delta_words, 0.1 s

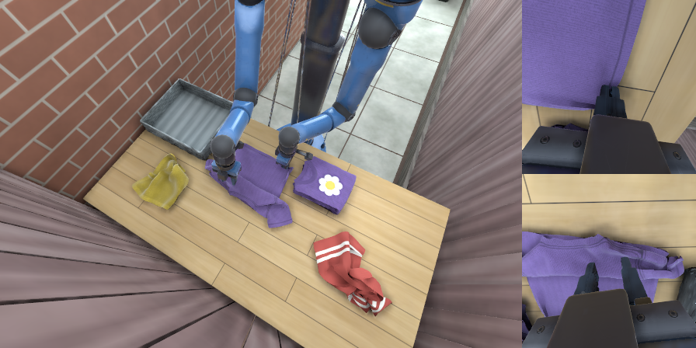R -153 877 378, -5 100 -7, -94 -2 35, 35. L 78 957 476, 0 100 0, 50 0 86, 2. Base. Camera 977, -3 91 41, 100 3 0

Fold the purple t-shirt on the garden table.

R left 2 down 19 near 20 tipaway 2 cw 4 tipright 2 open 5 L right 0 open 2
